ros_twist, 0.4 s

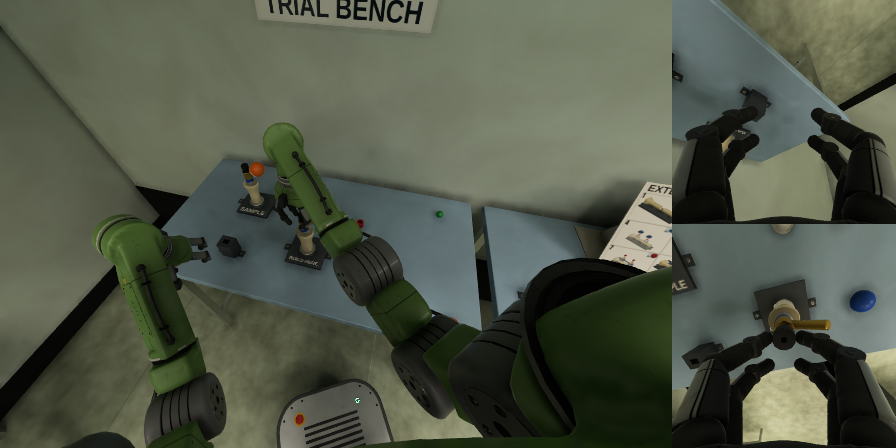R 571 -32 1024, 0 0 -100, -66 -75 0, 24, tips 18 -19 146, 18 21 146, -18 20 147, -18 -20 147. L 534 276 1000, 42 7 -91, -17 99 0, 59, tips 18 38 147, 18 -37 147, -18 -38 147, -18 38 146. Base. Head -15 52. Camera 106 -19 1579, 60 -16 -79, -26 -97 0

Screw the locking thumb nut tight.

right_twist: {linear: {x: 0.030, y: 0.014, z: 0.000}, angular: {x: 0.01, y: 0.00, z: -1.87}}
right_gripper: {position: 0.003}
right_thumb: {thumb_x: 0.000, thumb_y: 0.089, thumb_z: -0.069}
right_index: {index_x: 0.000, index_y: -0.120, index_z: -0.108}
right_middle: {middle_x: 0.000, middle_y: -0.118, middle_z: -0.104}
right_ring: {ring_x: 0.000, ring_y: 0.118, ring_z: -0.106}
left_twist: {linear: {x: 0.000, y: 0.000, z: 0.000}, angular: {x: 0.00, y: 0.00, z: 0.00}}
left_gripper: {position: 0.059}
left_thumb: {thumb_x: 0.000, thumb_y: 0.000, thumb_z: 0.000}
left_index: {index_x: 0.000, index_y: 0.000, index_z: 0.000}
left_middle: {middle_x: 0.000, middle_y: 0.000, middle_z: 0.000}
left_ring: {ring_x: 0.000, ring_y: 0.000, ring_z: 0.000}
cmd_vel: {linear: {x: 0.000, y: 0.000}, angular: {z: 0.000}}
head: {pan: 0.00, tilt: 0.00}
